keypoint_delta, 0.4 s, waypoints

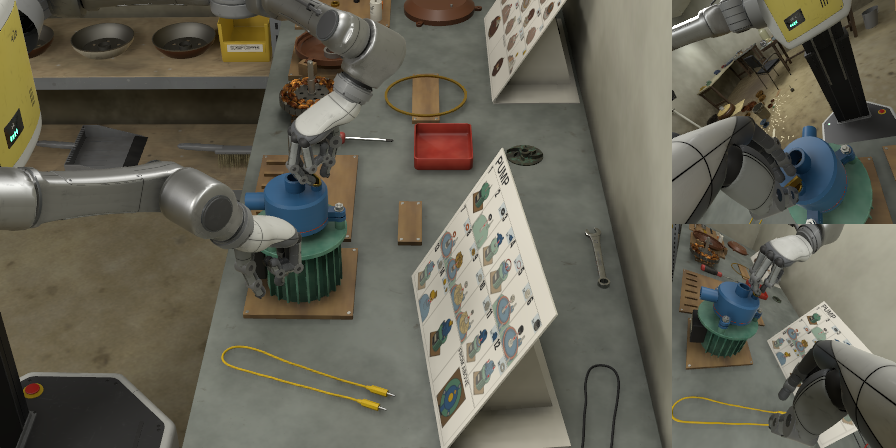R -140 1021 1252, 0 100 0, 75 0 66, 9, tips 16 32 134, 17 69 136, 7 47 81, -11 44 71. L -75 1011 1525, 0 100 0, 90 0 44, 12, tips 16 -35 134, 25 -63 135, 7 -65 135, -11 -46 66. Base. Camera 1246, -2 59 81, 100 4 0

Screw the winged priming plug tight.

R500500500503500503496500497t500500500i500500500m500500500r500500499 L500490500503500516499500488t499504500i500494500m500495500r500503505 B500500500
